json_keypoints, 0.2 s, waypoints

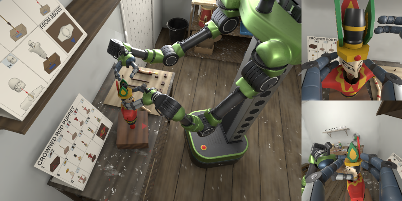R 683 95 1170, 12 99 2, 99 -12 -3, 41, tips 0 -30 146, 12 28 146, -12 29 147. L 684 173 1099, 89 -32 -31, -35 -93 -4, 62, tips 0 40 145, 12 -40 147, -12 -38 147. Base. Camera 633 793 1877, -6 -60 -80, -99 14 -4
{"right": {"points": [668.2, -24.2, 1168.1, 652.6, 98.6, 1171.3, 713.6, 91.0, 1169.2], "thumb": [0.0, -29.8, 145.5], "index": [11.5, 28.3, 146.2], "middle": [-11.5, 29.2, 146.9]}, "left": {"points": [577.0, 212.0, 1136.1, 669.7, 134.8, 1097.1, 698.6, 211.3, 1100.1], "thumb": [0.0, 39.9, 145.4], "index": [11.5, -39.6, 146.7], "middle": [-11.5, -38.4, 146.8]}, "base": [0.0, 0.0, 0.000]}

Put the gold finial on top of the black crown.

{"right": {"points": [668.1, -23.4, 1167.6, 653.2, 99.4, 1171.1, 713.3, 91.7, 1169.2], "thumb": [0.0, -29.9, 145.5], "index": [11.5, 28.2, 146.2], "middle": [-11.5, 29.3, 146.9]}, "left": {"points": [576.5, 211.0, 1136.9, 668.3, 131.6, 1097.0, 698.8, 214.2, 1100.1], "thumb": [0.0, 43.2, 145.3], "index": [11.5, -42.0, 146.7], "middle": [-11.5, -42.1, 146.7]}, "base": [0.3, 0.1, 0.000]}
